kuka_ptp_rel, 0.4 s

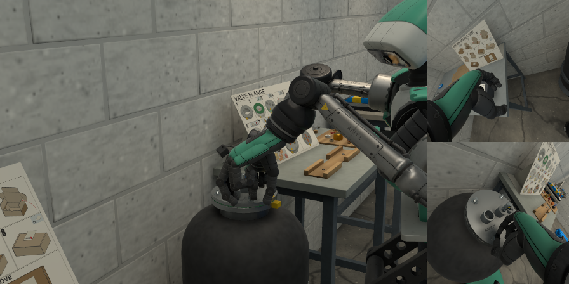R joints 105 18 -112 99 -104 101 -30, 472 -84 34, 1 0 -100, 35 -94 0, 5, tips 17 32 106, 18 60 109, 7 44 63, -10 42 57, -22 41 51. L joints 135 114 -96 137 81 -90 32, 339 399 231, 0 -1 -100, -99 -17 1, 44, tips 15 -17 125, 24 -76 125, 6 -77 125, -10 -40 66, -22 -39 60. Torso joints 251. Base. Camera 100 1230 567, 34 -91 -26, -94 -34 -3

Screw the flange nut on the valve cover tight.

R: PTP_REL {A1 -3.80, A2 -6.78, A3 1.78, A4 -22.00, A5 21.61, A6 7.16, A7 28.91}
R: GRIP(0.0)
R: SET_ring({ring_x -0.8, ring_y 1.4, ring_z -1.4})
R: SET_little({little_x -0.3, little_y 0.8, little_z -0.9})
L: PTP_REL {A1 -0.03, A2 -0.04, A3 -0.05, A4 0.02, A5 -0.05, A6 0.04, A7 0.05}
L: GRIP(44.1)
